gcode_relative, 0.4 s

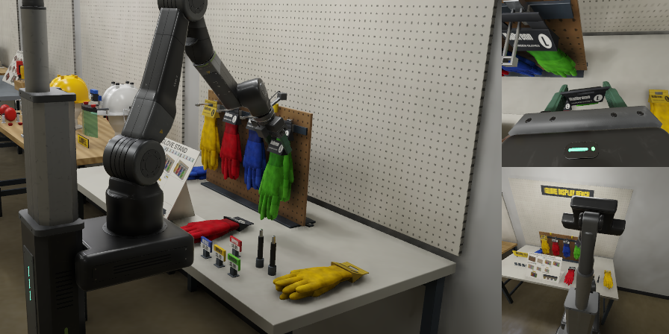R 614 106 313, 57 7 -82, 11 -99 -2, 66. Base. Camera -533 -1320 718, 57 78 -25, 81 -58 4

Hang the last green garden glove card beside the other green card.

G91 G1 X-4.9 Y59.6 Z11.6 A-1.9 B-1.3 C-4.6 S63.4
